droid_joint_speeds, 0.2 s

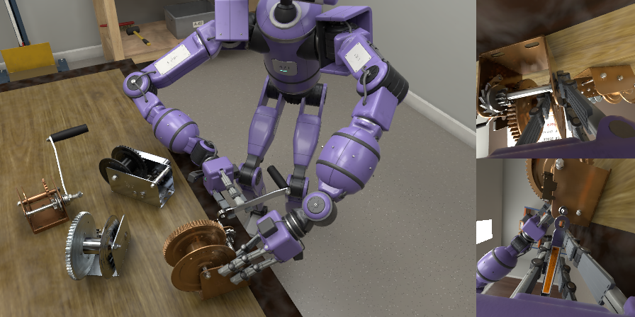R joints 72 62 -65 111 -62 -28 32, 657 21 81, 71 70 0, 0 0 -100, 21. L joints 130 53 -130 64 -143 -27 -107, 861 74 89, 51 -68 -53, 80 60 0, 19. Torso joints 295. Camera 1415 275 907, -73 -25 -64, -32 95 1

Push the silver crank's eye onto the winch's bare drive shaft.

[0.00, 0.00, 0.03, -0.07, 0.01, 0.03, 0.05, 1.00, 0.00, 0.00, 0.00, 0.00, 0.00, 0.00, 0.00, 1.00, 0.000]
